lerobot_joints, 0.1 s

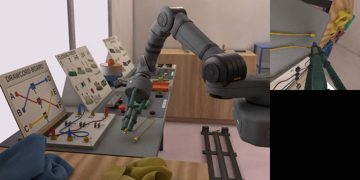R joints -21 66 52 97 18 82 28, 527 -3 48, 13 74 -66, -84 44 32, 15. Torso joints 699. Base. Camera 297 1024 457, 18 -95 -25, -98 -19 0
{"j1.pos": -21.3, "j2.pos": 66.0, "j3.pos": 52.1, "j4.pos": 97.2, "j5.pos": 17.6, "j6.pos": 82.4, "j7.pos": 28.3, "grip.pos": 12, "t1.pos": 698.9, "forward.pos": 0.0, "left.pos": 0.0, "turn_left.pos": 0.0}

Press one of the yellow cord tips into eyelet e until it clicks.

{"j1.pos": -21.6, "j2.pos": 63.3, "j3.pos": 47.9, "j4.pos": 94.8, "j5.pos": 14.6, "j6.pos": 82.6, "j7.pos": 30.4, "grip.pos": 0, "t1.pos": 698.8, "forward.pos": 0.0, "left.pos": 0.0, "turn_left.pos": 0.0}
